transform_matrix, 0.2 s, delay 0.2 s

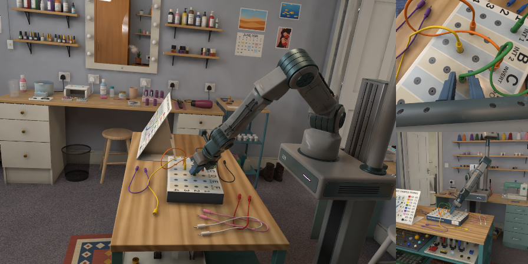R 548 -55 871, 31 -50 -81, -85 -53 0, 21. Base. Camera 774 1093 1393, -18 -94 -29, -98 16 9
matrix: 0.426 -0.850 0.310 0.548 -0.687 -0.527 -0.501 -0.055 0.589 0.001 -0.808 0.871; gripper: 0.021
base: 0.000 0.000 0.000

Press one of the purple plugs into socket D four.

matrix: 0.426 -0.849 0.312 0.535 -0.687 -0.528 -0.499 -0.035 0.589 -0.002 -0.808 0.908
